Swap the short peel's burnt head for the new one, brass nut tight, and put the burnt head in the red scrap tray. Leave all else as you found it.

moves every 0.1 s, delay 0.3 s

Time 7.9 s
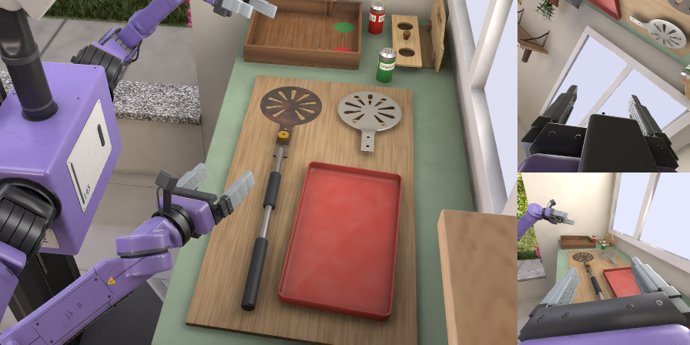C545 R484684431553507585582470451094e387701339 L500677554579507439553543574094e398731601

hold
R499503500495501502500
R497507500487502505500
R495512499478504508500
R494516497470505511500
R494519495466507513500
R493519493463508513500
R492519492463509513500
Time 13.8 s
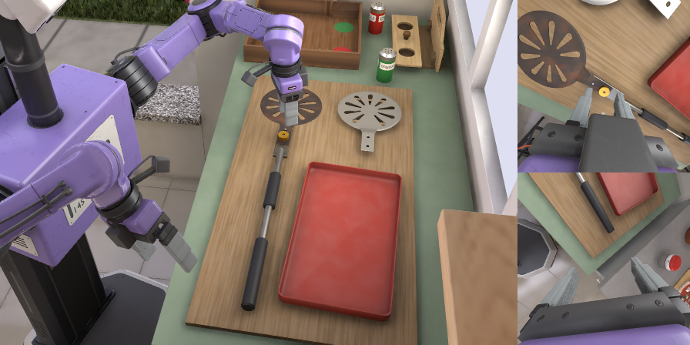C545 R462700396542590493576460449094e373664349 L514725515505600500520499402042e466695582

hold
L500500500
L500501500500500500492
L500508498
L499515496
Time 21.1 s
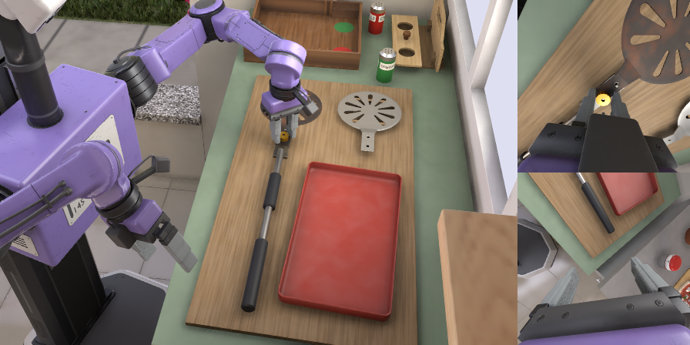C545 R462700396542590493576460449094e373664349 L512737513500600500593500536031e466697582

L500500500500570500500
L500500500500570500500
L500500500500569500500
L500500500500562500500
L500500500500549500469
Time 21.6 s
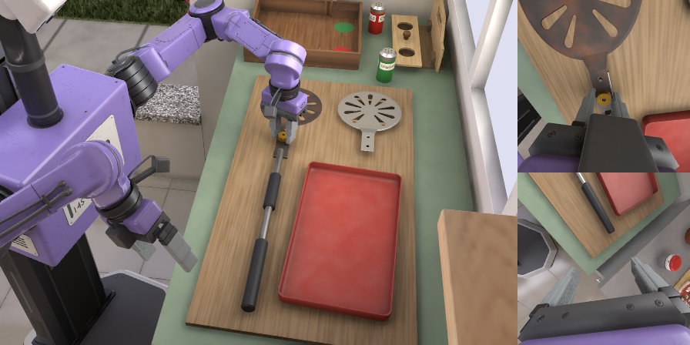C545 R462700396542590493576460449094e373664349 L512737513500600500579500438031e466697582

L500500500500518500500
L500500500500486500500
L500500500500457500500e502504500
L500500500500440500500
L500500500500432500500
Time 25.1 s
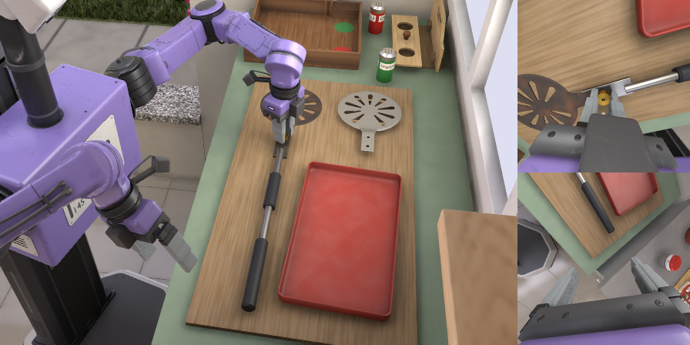C545 R462700396542590493576460449094e373664349 L512736513500600500439500421022e467699582

L500500500500549500500
L500500500500561500500
L500500500500568500500
L500500500500570500500
L500499500500570500500
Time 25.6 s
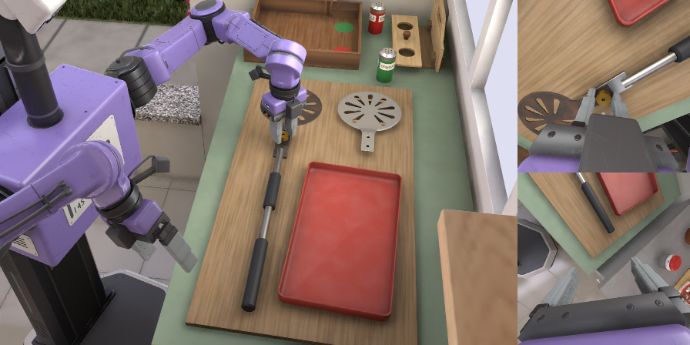C545 R462700396542590493576460449094e373664349 L512736513500600500415500448031e467699582

L500499500500570500500
L500500500500570500500
L500500500500570500500
L500500500500571500500
L500500500500571499500
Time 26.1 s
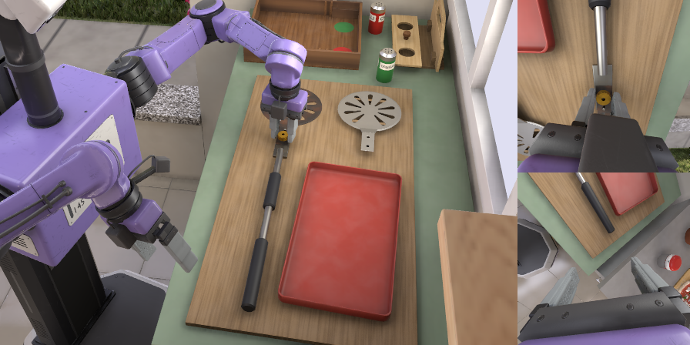C545 R462700396542590493576460449094e373664349 L512736513500600500411500546031e467698582

L500500500499571500500
L499500500499570500500
L500500500500570500500
L500500500500570500500
L500500500500570500500
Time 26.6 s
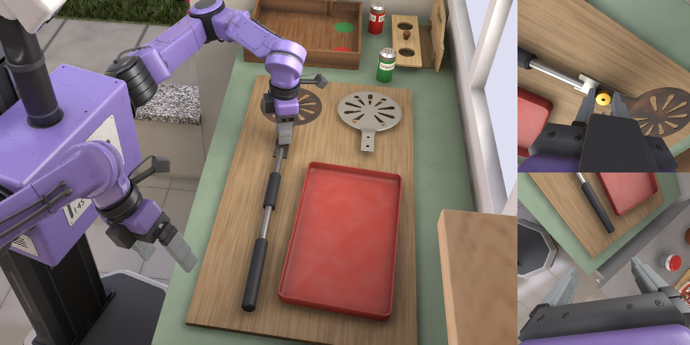C545 R462700396542590493576460449094e373664349 L512736513500600500495500600031e466697582

L500499500500570500500
L500499500500570500500e501503501
L500500500500571500500
L500501500500571500500
L500500500499570500500
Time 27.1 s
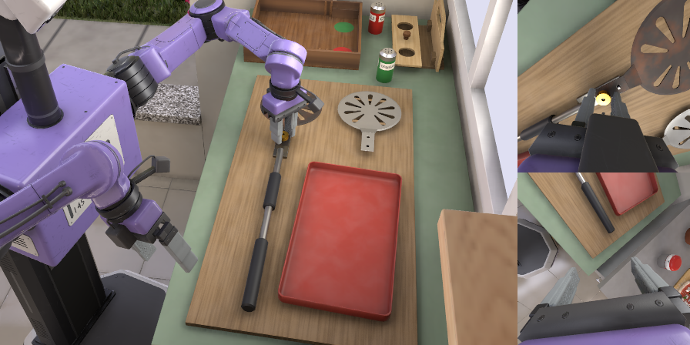C545 R462700396542590493576460449094e373664349 L512736513500600500584500555031e466697582

L500499500499570500500
L499499500500570500500
L500500500500571500500
L500500500500569500500
L500500500500562500500
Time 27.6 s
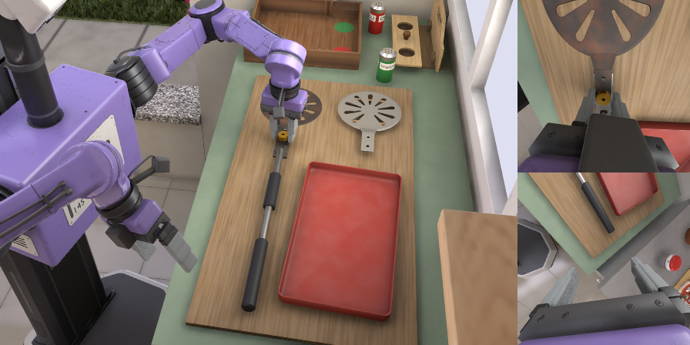C545 R462700396542590493576460449094e373664349 L512736513500600500590500456031e466697582

L500500500500548500469
L500500500500518500500
L500500500500486500500
L500500500500457500500
L500500500500440500500
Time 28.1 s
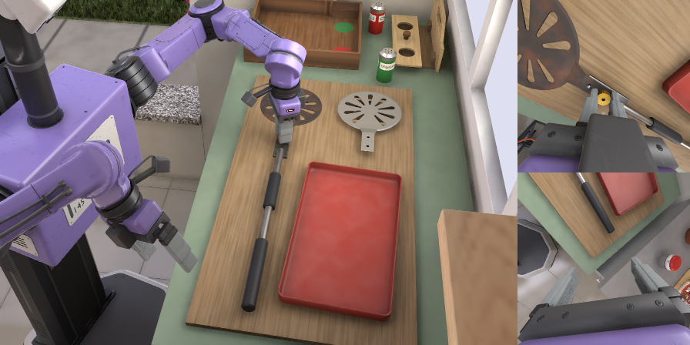C545 R462700396542590493576460449094e373664349 L512736513500600500520500402024e466697582

L500500500500432500500
L500500500500430500500
L500500500500430500500
L500500500500430500500
L500500500500430500500
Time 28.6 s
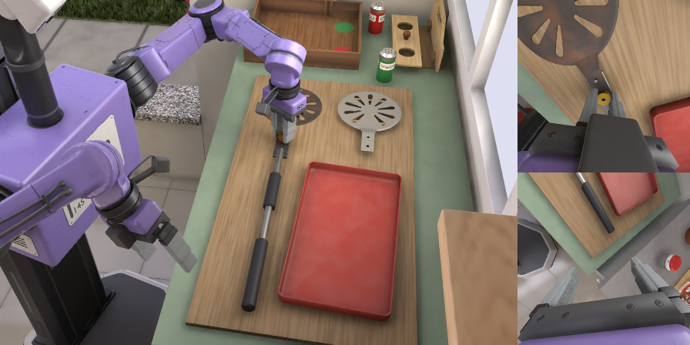C545 R462700396542590493576460449094e373664349 L512736513500600500578500438023e466697582

L500500500500430500500
L500500500500430500500
L500500500500429500500
L500500500500429500500
L500500500500429500500
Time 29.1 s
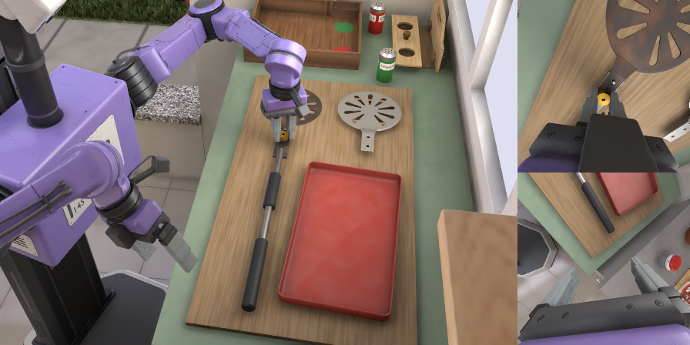C545 R462700396542590493576460449094e373664349 L512736513500600500593500535023e466697582

L500500500500430500500
L500500500500430500500e502504500
L500500500500430500500
L500500500499430500500
L500500500500429500500
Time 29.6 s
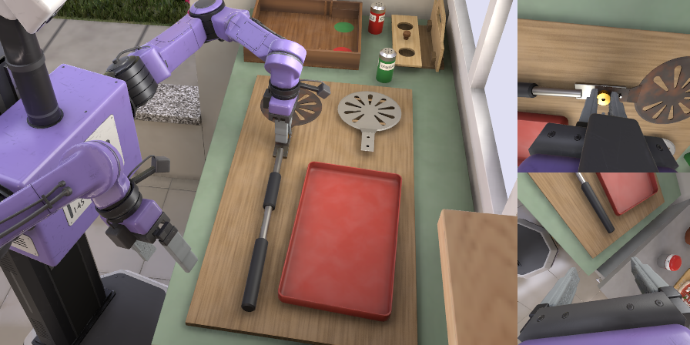C545 R462700396542590493576460449094e373664349 L512736513500600500516500599023e466697582

L500500500500429500500
L500500500500429500500
L500500500500430500500
L500500500500430500500
L500500500500430500500
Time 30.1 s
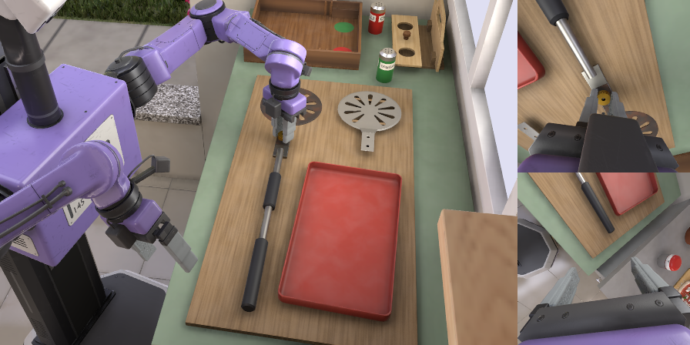C545 R462700396542590493576460449094e373664349 L512736513500600500423500564023e467698582

L500500500500430500500
L500500500500431500500
L500500500500438500500
L500500500500449500500
L500500500500467500500
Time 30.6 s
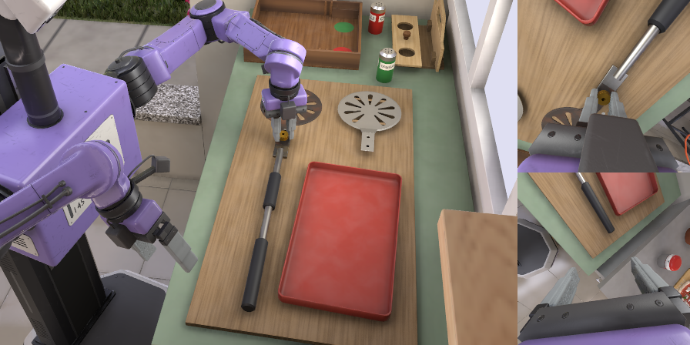C545 R462700396542590493576460449094e373664349 L512736513500600500406500467023e467698582

hold
hold
hold
hold
L500500500500514500510
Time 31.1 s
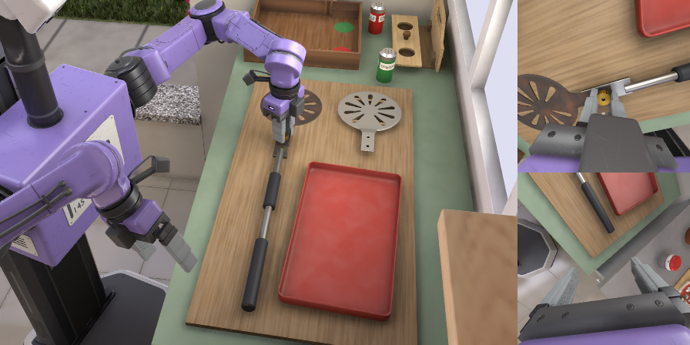C545 R462700396542590493576460449094e373664349 L512736513500600500439500421023e467698582

L500500500500530500508
L500500500500549500500
L500500500500561500500
L500500500500568500500
L500500500500570500500
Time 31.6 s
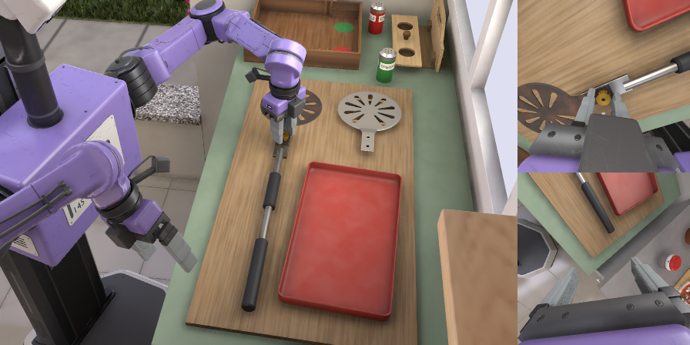C545 R462700396542590493576460449094e373664349 L512736513500600500425500434031e467698582

L500500500500570500500
L500499500500570500500
L500500500500570500500
L500500500500570499500
L500500500500571499500e501503501
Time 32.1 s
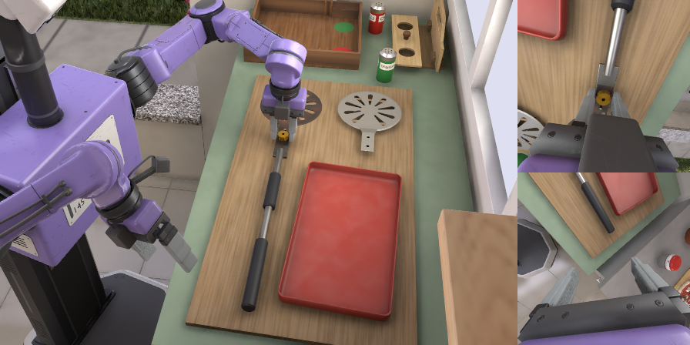C545 R462700396542590493576460449094e373664349 L512736513500600500404500527031e466698582

L499500500500571500500
L499500500500571500500
L500500500500570500500
L500499500500570500500
L500500500500570500500
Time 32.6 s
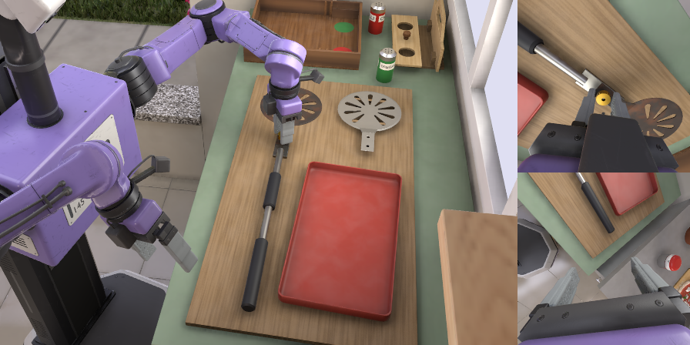C545 R462700396542590493576460449094e373664349 L512736513500600500475500597031e467698582

L500500500500570500500
L500500500500570500500
L500500500500570500500
L500500500500571500500
L500500500499571500500
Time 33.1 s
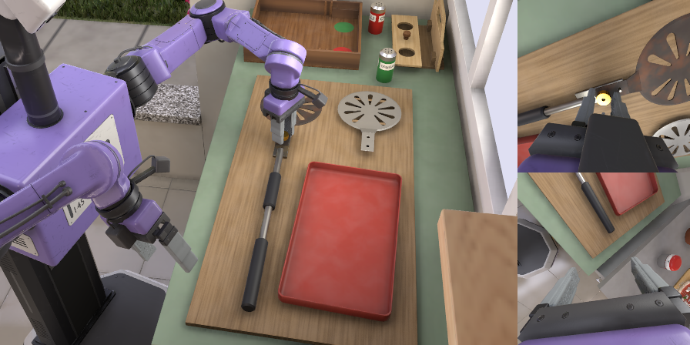C545 R462700396542590493576460449094e373664349 L512736513500600500570500571031e467697582

L500500500500571500500
L500500500500570500500
L500500500500570500500
L500499500500570500500
L500499500500569500500
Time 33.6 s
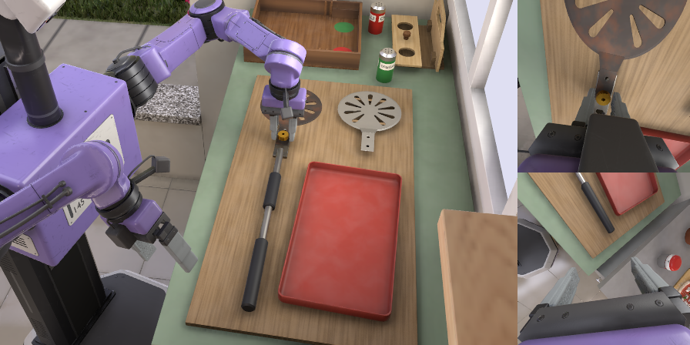C545 R462700396542590493576460449094e373664349 L512736513500600500597500475031e466697582

L500500500500562500500
L500500500500549500469
L500500500500518500500
L500500500500486500500
L500500500500457500500
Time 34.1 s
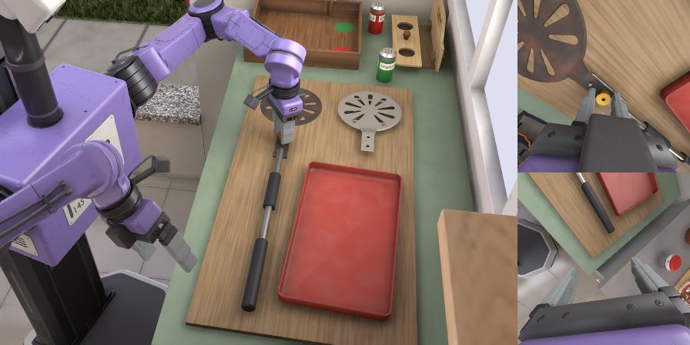C545 R462700396542590493576460449094e373664349 L512736513500600500532500405031e466696582

L500500500500440500500
L500500500500432500500
L500500500500430500500e502503499
L500500500500430500500
L500500500500430500500
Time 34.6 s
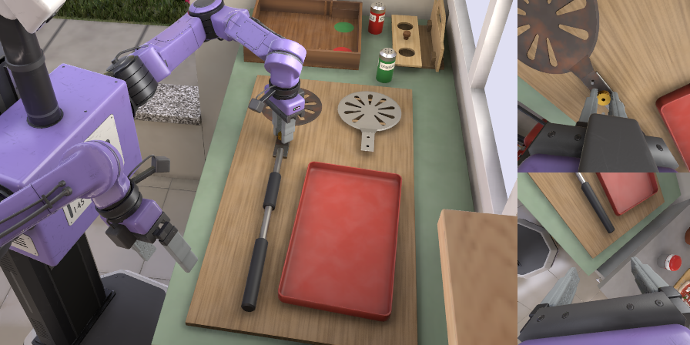C545 R462700396542590493576460449094e373664349 L512736513500600500564500423024e466696582

L500500500500429500500
L500500500500429500500
L500500500500429500500
L500500500500430500500
L500500500500430500500
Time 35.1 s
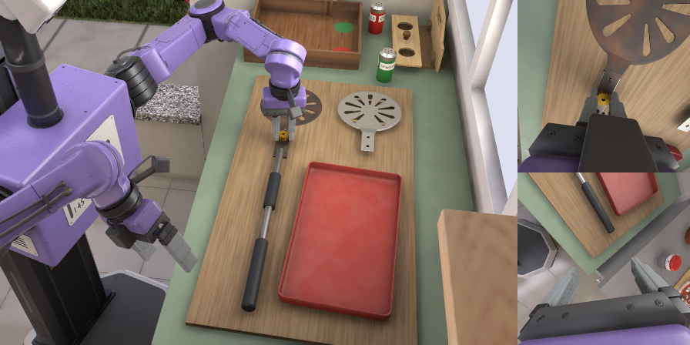C545 R462700396542590493576460449094e373664349 L512736513500600500599500516024e466697582

L500500500500430500500
L500500500500430500500
L500500500500430500500
L500500500500429500500
L500500500500429500500
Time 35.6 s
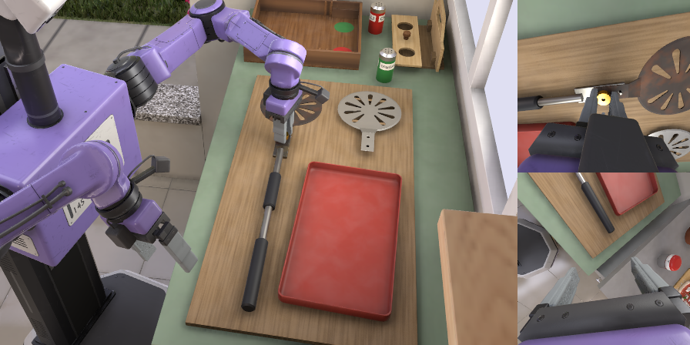C545 R462700396542590493576460449094e373664349 L512736513500600500537500593024e467697582

L500500500500429500500
L500500500500430500500
L500500500500430500500
L500500500500430500500
L500500500500429500500
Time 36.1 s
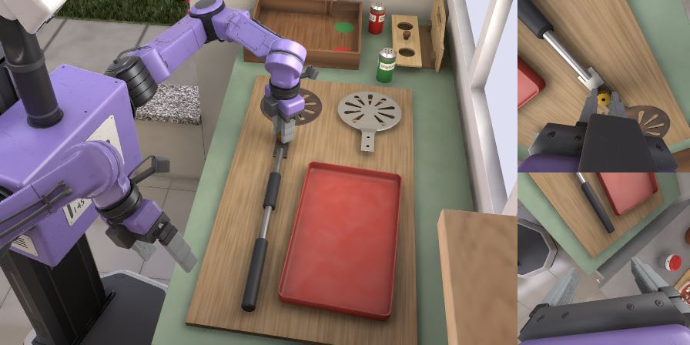C545 R462700396542590493576460449094e373664349 L512736513500600500438500579024e467697582

L500500500500429500500e501504500
L500500500500430500500
L500500500500431500500
L500500500500438500500
L500500500500449500500
